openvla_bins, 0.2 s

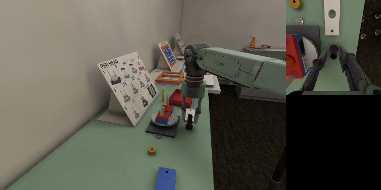R 191 86 639, 2 92 38, 94 11 -32, 35. Camera 1186, -2 -92 -38

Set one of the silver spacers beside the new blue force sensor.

124 97 119 128 128 128 66
